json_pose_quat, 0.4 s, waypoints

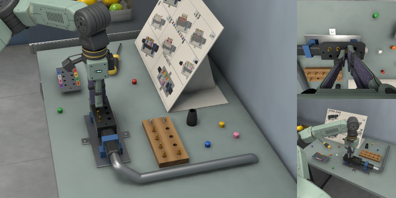R 648 -18 97, 0 1 -100, -2 100 1, 4. Camera 521 -1103 905, 19 78 -60, 97 -24 0
{"arm": {"position": [0.648, -0.018, 0.097], "rotation": [0.001, -0.008, 1.000, 0.003], "gripper": 0.004}}

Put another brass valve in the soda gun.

{"arm": {"position": [0.648, -0.019, 0.087], "gripper": 0.000}}
